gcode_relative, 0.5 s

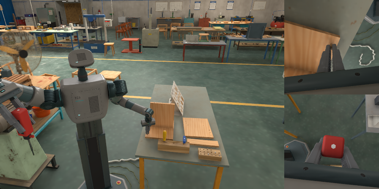R 602 -267 785, 29 41 -86, 82 -57 0, 42. L -90 527 47, -20 3 -98, -10 -99 -1, 6. Base. Camera 1352 -72 1220, -84 32 -44, 36 93 -1

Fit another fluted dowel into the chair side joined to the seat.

T1 G91 G1 X-0.2 Y-0.5 Z0.0 A0.0 B0.0 C0.0 S31.7
T2 G91 G1 X-0.2 Y0.3 Z-7.3 A0.0 B0.0 C0.0 S0.0
